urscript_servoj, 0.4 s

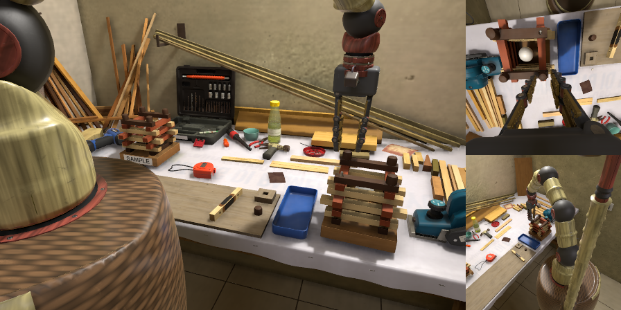R joints 52 31 28 75 0 45 -31, 436 -521 203, 0 0 -100, 36 93 0, 34. Torso joints 415. Base. Camera -325 -288 503, 92 6 -40, 5 -100 -3
servoj([0.9128, 0.5444, 0.4966, 1.3076, 0.0084, 0.7864, -0.5497])
rq_move(189)
set_torso([0.415])
set_base([0.000, 0.000, 0.0000])

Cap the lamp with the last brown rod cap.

servoj([0.8706, 0.4290, 0.5296, 1.4204, 0.0081, 0.7559, -0.5217])
set_base([0.000, 0.000, 0.0001])
